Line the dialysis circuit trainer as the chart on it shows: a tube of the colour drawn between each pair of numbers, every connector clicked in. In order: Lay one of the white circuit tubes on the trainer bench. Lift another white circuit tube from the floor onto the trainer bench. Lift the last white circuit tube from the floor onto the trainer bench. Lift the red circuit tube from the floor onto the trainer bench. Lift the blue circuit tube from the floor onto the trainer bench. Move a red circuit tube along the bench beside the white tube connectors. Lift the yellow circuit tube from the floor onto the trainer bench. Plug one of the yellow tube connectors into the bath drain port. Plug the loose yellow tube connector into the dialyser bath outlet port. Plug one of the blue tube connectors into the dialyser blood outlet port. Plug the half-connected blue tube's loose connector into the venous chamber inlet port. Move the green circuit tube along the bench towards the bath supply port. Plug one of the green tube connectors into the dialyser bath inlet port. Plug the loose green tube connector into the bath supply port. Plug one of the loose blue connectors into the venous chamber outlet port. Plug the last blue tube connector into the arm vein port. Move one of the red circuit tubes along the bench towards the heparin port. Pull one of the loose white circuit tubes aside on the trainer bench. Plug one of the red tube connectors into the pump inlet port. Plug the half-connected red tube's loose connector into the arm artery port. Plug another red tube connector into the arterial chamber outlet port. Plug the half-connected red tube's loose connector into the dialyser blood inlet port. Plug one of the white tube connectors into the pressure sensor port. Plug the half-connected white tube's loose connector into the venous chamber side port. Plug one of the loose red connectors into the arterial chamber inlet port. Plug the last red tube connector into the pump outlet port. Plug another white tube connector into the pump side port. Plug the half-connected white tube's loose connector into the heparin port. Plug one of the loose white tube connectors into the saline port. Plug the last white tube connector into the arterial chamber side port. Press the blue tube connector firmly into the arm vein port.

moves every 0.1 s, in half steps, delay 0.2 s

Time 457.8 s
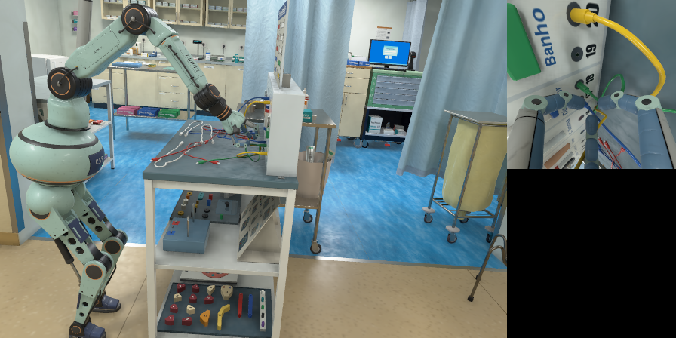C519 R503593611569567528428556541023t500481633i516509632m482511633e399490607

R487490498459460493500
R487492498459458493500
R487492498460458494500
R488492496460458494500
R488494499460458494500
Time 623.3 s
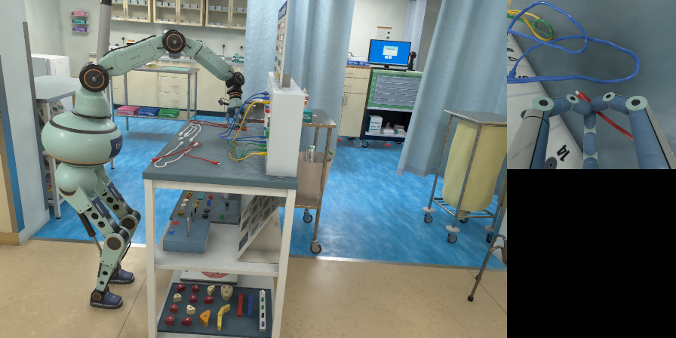C519 R486605694510582444486557581003t500491629i509502633m490503633e410510703

R511480495
R518476488496496502500t500502499i488496492m512496492
R522480483491488506500
R523486482486476510500
R519490484482466514500
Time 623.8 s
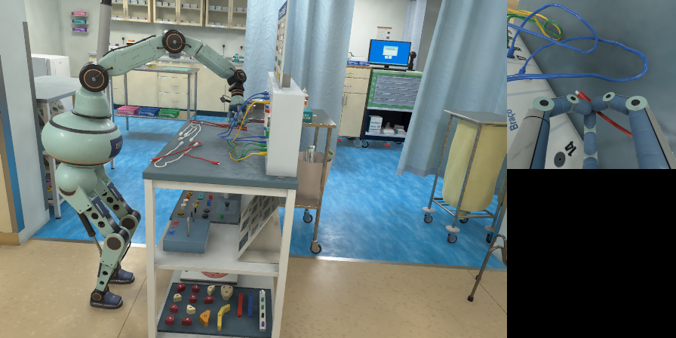C519 R489601693510581443483558580003t500491629i509502633m490503633e410510702

R515492486478462517500t500503499
R513494485476458517500t500504498i486495490m513495490
R512496486476458517500t500505498i485495489m515494489
R512498486476458517500i485494488
R512498486476458517500
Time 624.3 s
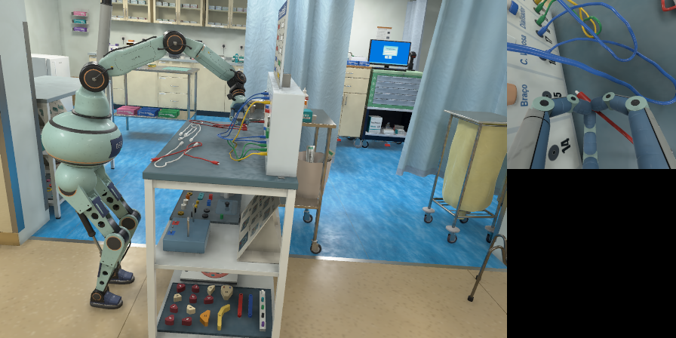C519 R494598688520572433451566557002t500492629i509502634m490503633e410512703

R509496487477458518500t500505497i484494488m516494488
R509496487476458520500
R510498485476456517500
R510500485476458517500
R510498485477458518500
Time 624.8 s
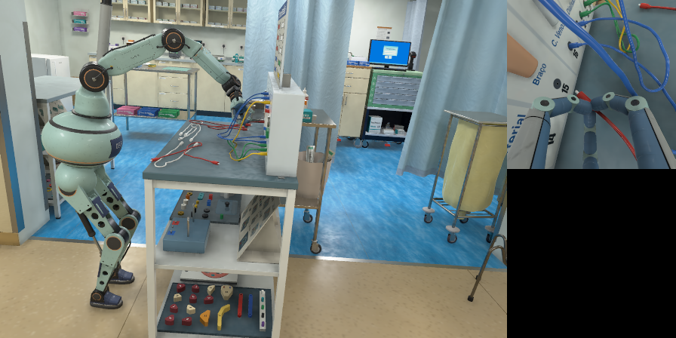C519 R498597684538560430423563512002t500492629i509502634m491503634e409508702

R512498484477458518500
R513498482478460517500
R513498482480464515500
R516498482482468514500
R521498481487476511500
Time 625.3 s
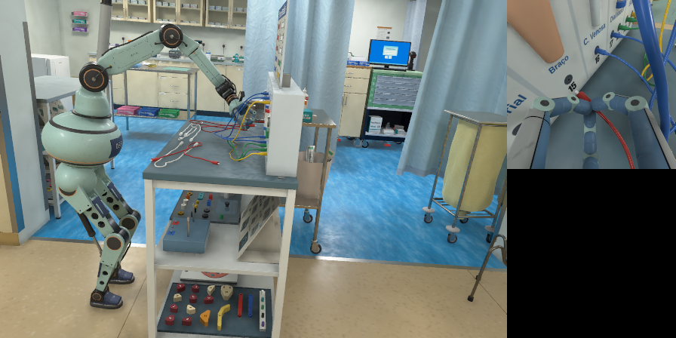C519 R502596680554553435417547470002t500492629i509502634m491503634e407504699

R527498480492486504500
R526498484497494500500
R523498492
R513500495
R504500498
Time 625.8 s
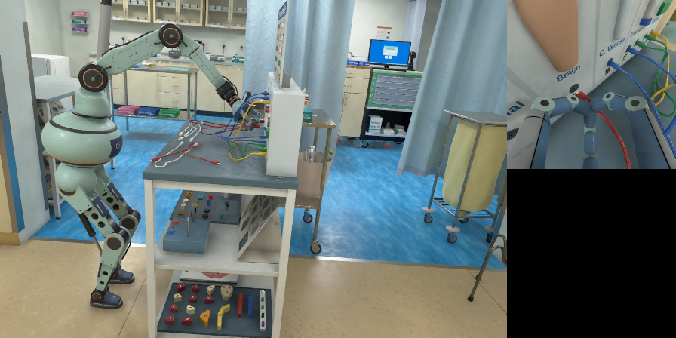C519 R508596676559552439419541457002t500492629i509502634m491503634e409505696

hold
hold
R500504500
R501506498499500502500
R501510498
R501512498500500503500
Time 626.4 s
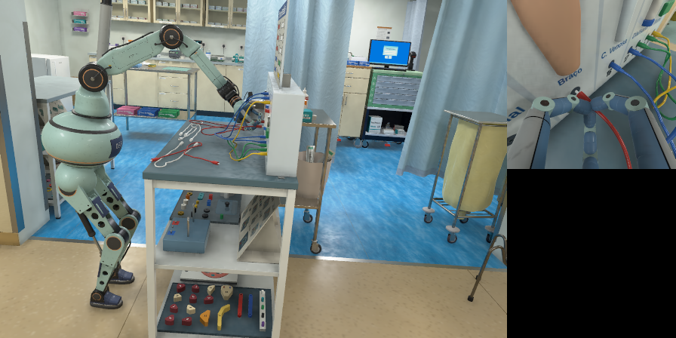C519 R509596675559552439419541457002t500492629i509502634m491503634e409506695

R504514498501502506500
R507512497501502506500
R508510499500502503500
R511506498500502503500
R511504498
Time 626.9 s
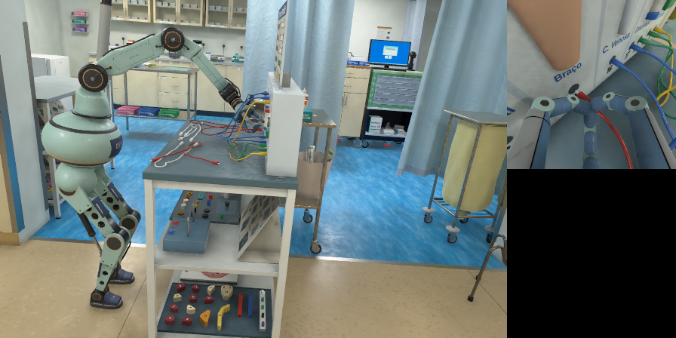C519 R510599675557554438418538458002t500492629i509502634m491503634e411509695

R510500500
R507500500
R507500500
hold
hold
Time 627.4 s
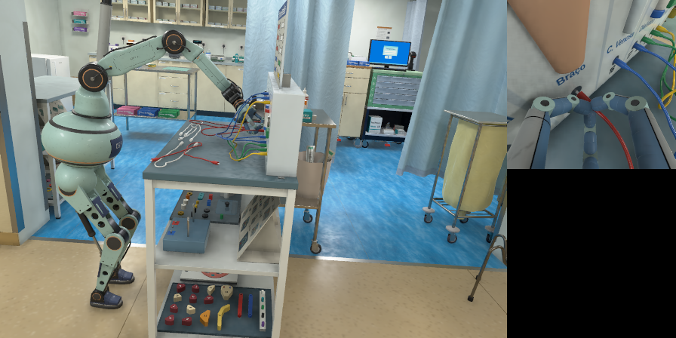C519 R512600674555555438417537459002t500492629i509502634m491503634e412511696

R500500500
R496498502
R490492503
R487486505
R487484505
R492482504
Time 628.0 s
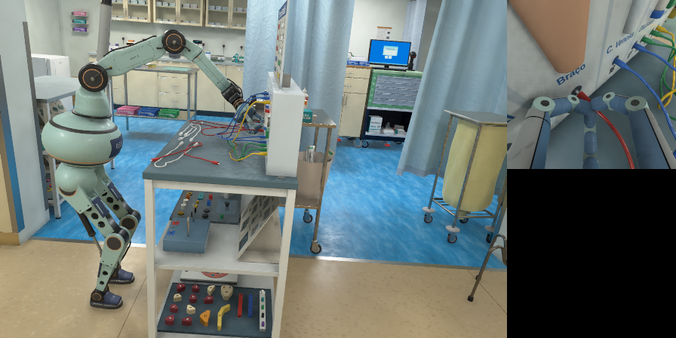C519 R511599675556555438417537459002t500492629i509502634m491503634e411509696

R495484504
R498488503
R499494502
hold
hold
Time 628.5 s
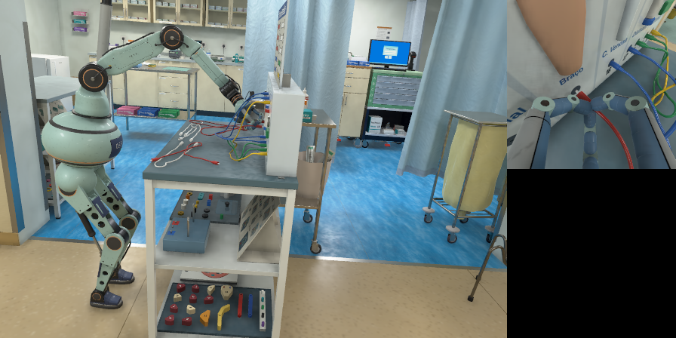C519 R509595676555555438417537459002t500492629i509502634m491503634e409506696

hold
R501502498
R501506498
R501512496
R501514496498500499500
R501516496500500497500
R503516495500498497500
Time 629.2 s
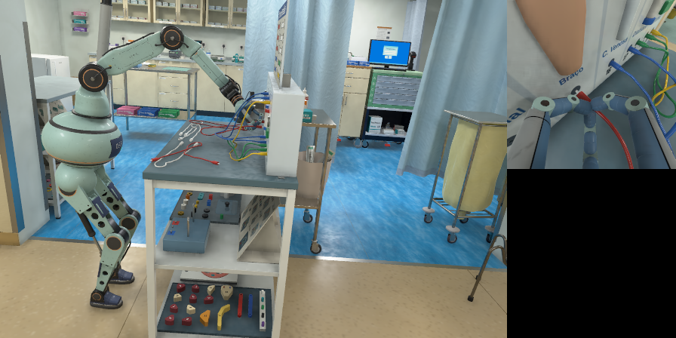C519 R509597675556555438417537459002t500492629i509502634m491503634e410507696

R506512495500498497500
R510510497
R513504499
R513502499
R510500500
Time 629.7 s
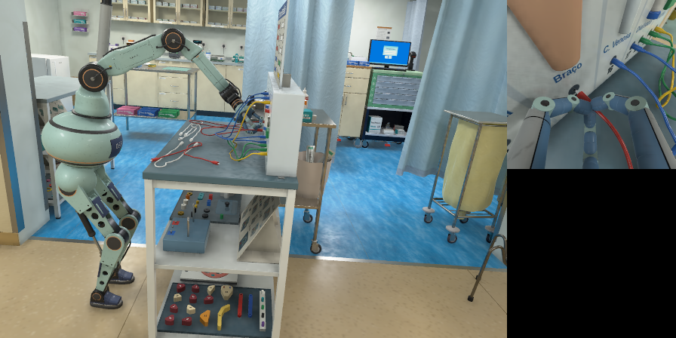C519 R511600674557554438418539458002t500492629i509502634m491503634e412510695

R507500500
hold
hold
R500500500
R494498501
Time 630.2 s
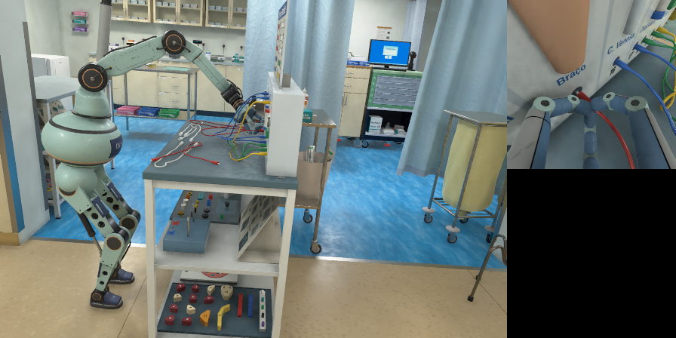C519 R512600674557554438418538458002t500493629i509502634m491503634e412511695

R489492502
R488486504
R488484506
R491482506
R495484504
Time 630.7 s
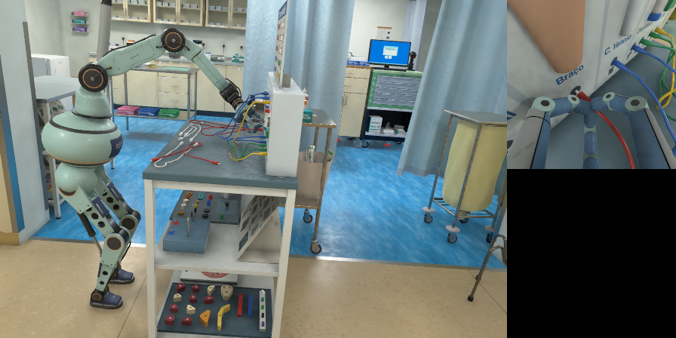C519 R510598675557553438418539458002t500492629i509502634m491503634e410508696

R496488502
hold
R500498500
hold
hold
